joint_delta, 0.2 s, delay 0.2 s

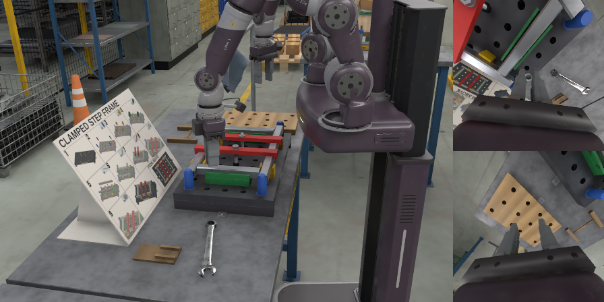R joints 48 -3 27 125 0 31 0, 233 -384 180, 0 0 -100, 75 67 0, 42. L joints -5 14 34 105 -1 27 25, 396 160 114, 1 1 -100, -33 94 0, 16. Torso joints 728. Base. Camera 316 1304 643, 3 -91 -40, -100 -2 -3

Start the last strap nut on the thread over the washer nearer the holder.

R501500500500502500498500 L329425499571517508778492 B500500500
